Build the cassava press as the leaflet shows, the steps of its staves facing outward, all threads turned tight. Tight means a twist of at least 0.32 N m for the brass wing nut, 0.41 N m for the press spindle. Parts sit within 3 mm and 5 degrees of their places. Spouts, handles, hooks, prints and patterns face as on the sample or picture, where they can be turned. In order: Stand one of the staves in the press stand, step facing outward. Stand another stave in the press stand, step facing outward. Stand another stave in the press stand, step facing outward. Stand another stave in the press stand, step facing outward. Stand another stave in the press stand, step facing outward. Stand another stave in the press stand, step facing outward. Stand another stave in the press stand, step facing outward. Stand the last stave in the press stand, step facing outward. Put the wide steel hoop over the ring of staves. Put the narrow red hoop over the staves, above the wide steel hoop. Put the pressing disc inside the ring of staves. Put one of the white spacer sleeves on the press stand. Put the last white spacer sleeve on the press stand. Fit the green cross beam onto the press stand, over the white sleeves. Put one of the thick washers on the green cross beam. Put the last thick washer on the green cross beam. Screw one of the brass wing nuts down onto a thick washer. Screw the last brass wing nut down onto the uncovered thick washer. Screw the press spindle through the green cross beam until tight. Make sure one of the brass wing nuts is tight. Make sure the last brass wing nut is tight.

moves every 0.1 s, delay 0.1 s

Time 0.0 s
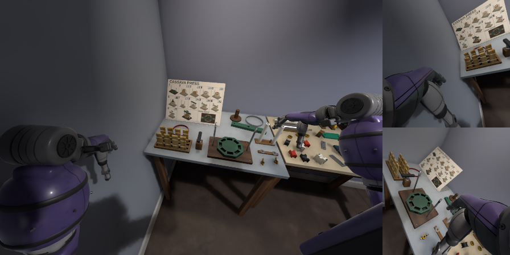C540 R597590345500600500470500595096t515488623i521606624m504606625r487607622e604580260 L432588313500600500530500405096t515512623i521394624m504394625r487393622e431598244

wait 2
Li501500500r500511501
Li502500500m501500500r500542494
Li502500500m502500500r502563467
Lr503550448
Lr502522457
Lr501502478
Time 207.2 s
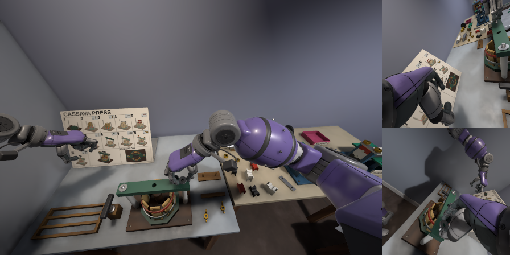C540 R492597302500600499400499490022t515530624i524565626m506568625r490540563e586570295 L396599326500600500432500427021t517478606i517428608m506456574r490460566e382542237

R503503502
hold
hold
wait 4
R500501500
R500503500
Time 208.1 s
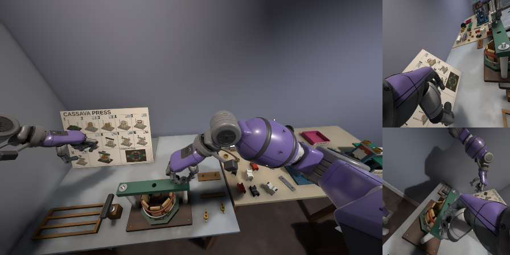C540 R493597302500600499400499490022t515530624i524565626m506568625r490540563e587570294 L396599326500600500432500427021t517478606i517428608m506456574r490460566e382542237

R500505500
R500505500
R500503500
R500502500
hold
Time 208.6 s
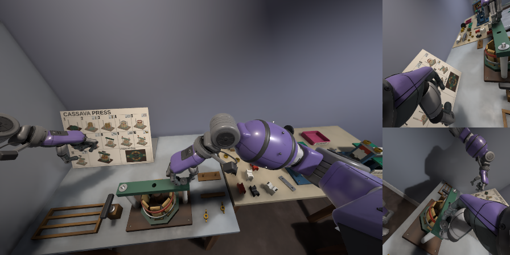C540 R493599302500600499400500491022t515530624i524565626m506568625r490540563e587571294 L396599326500600500432500427021t517478606i517428608m506456574r490460566e382542237

hold
hold
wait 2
R500501500
hold
Rt501502500
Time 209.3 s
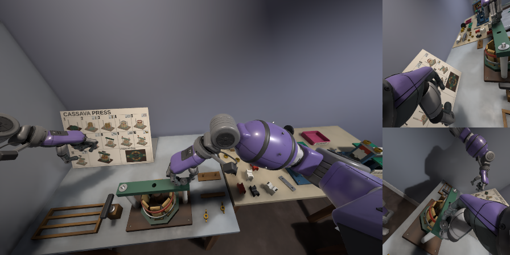C540 R493600302500600499400499490022t515530624i524565626m506568625r490540563e587571294 L396599326500600500432500427021t517478606i517428608m506456574r490460566e382542237

R500501500t500501500i500499500
R500502500t500499500i500501500m500501500
Rt500499500i500502500m500502500
Rt500498500i500502500m500503500
Rt500497500i500503500m500503500
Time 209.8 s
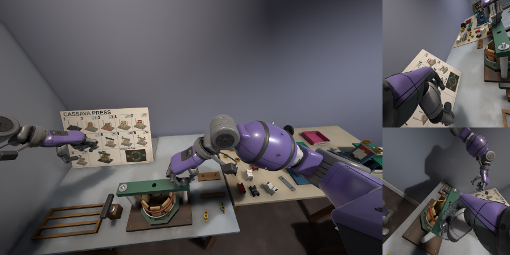C540 R493600302500600499400499490025t515528625i524567626m506570625r490540563e587571293 L396599326500600500432500427021t517478606i517428608m506456574r490460566e382542237

R500499500t500493500i500506500m500505500r500500501
R500492500m500503500r500500502
R500485500i500503499m501500500r500500502
R499481500m500498500r500500502
R500483500
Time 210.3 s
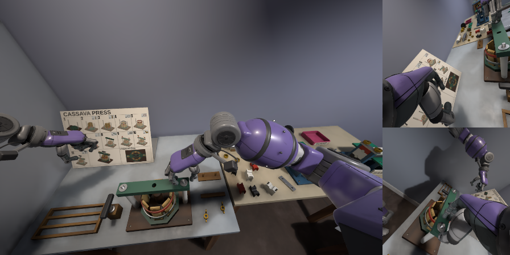C540 R493597302499600499400499490037t514522625i524572626m506574625r490540565e587570294 L396599326500600500432500427021t517478606i517428608m506456574r490460566e382542237

R500489500
Ri500499500
hold
hold
Rt501499500i500502501m500499500
Rt500492501i498510502m499491496
